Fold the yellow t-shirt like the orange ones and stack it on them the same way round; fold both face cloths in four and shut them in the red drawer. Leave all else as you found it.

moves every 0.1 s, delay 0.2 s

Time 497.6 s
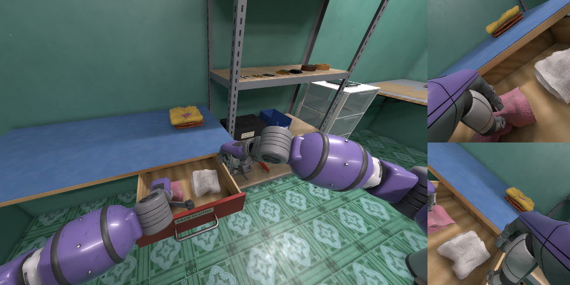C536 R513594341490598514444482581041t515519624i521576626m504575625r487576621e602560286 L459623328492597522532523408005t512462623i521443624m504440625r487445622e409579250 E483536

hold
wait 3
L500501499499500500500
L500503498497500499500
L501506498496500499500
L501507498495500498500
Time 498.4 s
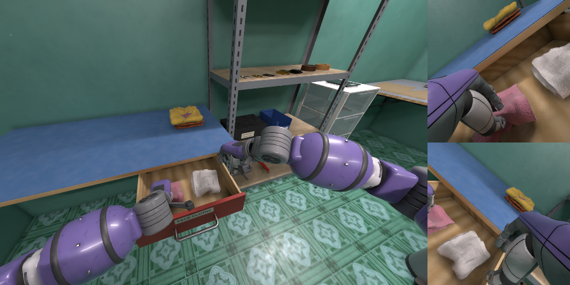C536 R513594341490598514444482581041t515519624i521576626m504575625r487576621e602560286 L459623327493598519532521408005t513462623i521443624m504440625r487445622e409579250 E483536

L501508497494500498500r500501500
L501508497494500498500
L501508497494500498500
L501507498495500498500i500507498
L501506498496500498500e500498503
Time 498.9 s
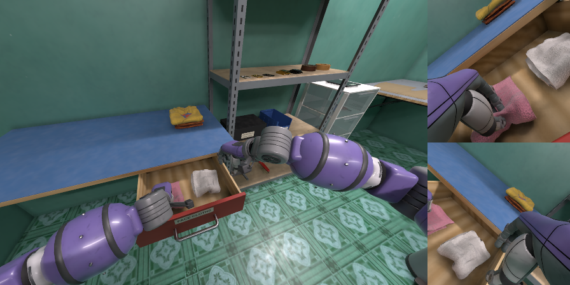C536 R513594341490598514444482581041t515519624i521576626m504575625r487576621e602560286 L460628326497599510533510406005t513462623i521443624m504441625r487445622e410579250 E483536

L501505498497500499500
L500503499
L500502500
hold
hold
hold
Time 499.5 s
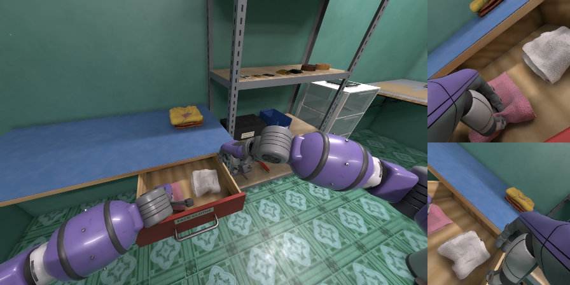C536 R513594341490598514444482581041t515519624i521576626m504575625r487576621e602560286 L460629325498600505533506406006t513463624i521443625m504441624r487445622e410578251 E483536

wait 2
Lt503489497i500505499r500499500
L500500500t502499499i500499500m500499500r500495500
Lt502505501i500495501m500497501r500492500
L500500500t502505501m500498501
L500499500t502508501i500492501m500494501r500491500
L500499500499500500500t501504500i500495500m500496501r500495500
L500499500t500507499i500490499m501491500r500490500
L500498500499500499500t500501500i500496500m501496500r500499500
